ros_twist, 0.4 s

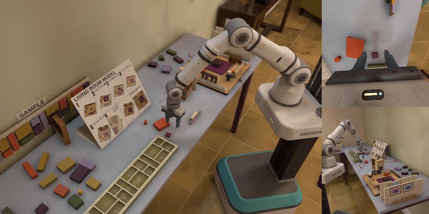R 645 -7 53, -1 0 -100, -73 68 1, 50. Base. Camera 887 983 1102, -13 -72 -68, -99 16 1

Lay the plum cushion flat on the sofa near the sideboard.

twist: {linear: {x: 0.052, y: 0.046, z: -0.044}, angular: {x: 0.01, y: -0.01, z: 0.12}}
gripper: {position: 0.050}
cmd_vel: {linear: {x: 0.000, y: 0.000}, angular: {z: 0.000}}
